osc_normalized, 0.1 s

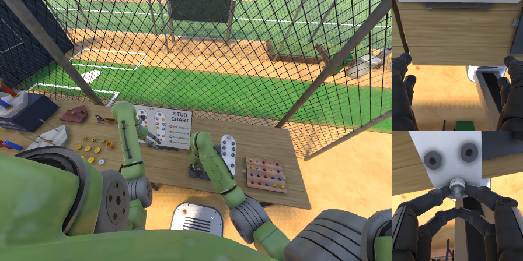R 334 47 194, -14 2 -99, -16 -99 0, 16, tips 18 -16 146, 18 16 146, -18 5 142, -18 -5 142. L 397 352 286, 0 0 -100, 0 -100 0, 126, tips 18 74 147, 18 -74 147, -18 -74 147, -18 74 147. Base. Camera 102 15 916, 56 10 -82, 18 -98 0

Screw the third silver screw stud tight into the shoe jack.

[0.016, 0.018, 0.001, 0.000, 0.001, -0.360, 0.98, 0.000, 0.000, 0.000, 0.000, 0.000, 0.000, 0.000, 0.000, 0.000, 0.000, 0.000, 0.000, 0.000, 0.000, 0.000, 0.000, 0.000, 0.000, -1.00, 0.000, 0.000, 0.000, 0.000, 0.000, 0.000, 0.000, 0.000, 0.000, 0.000, 0.000, 0.000, 0.000, 0.000, 0.000]
